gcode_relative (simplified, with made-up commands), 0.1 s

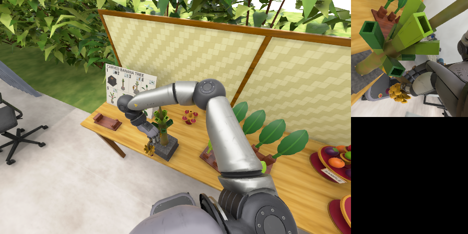R 395 7 249, -10 13 -99, -68 -73 -3, 7, tips 12 28 104, 18 49 105, 3 48 105, -10 44 103. Base. Camera 122 -21 741, 59 -18 -79, -29 -96 0

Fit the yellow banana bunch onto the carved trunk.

G91 G1 X0.8 Y-1.3 Z-1.1 A0.0 B0.0 C0.0 S0.0
M100 (thumb) 1.0 0.8 0.0
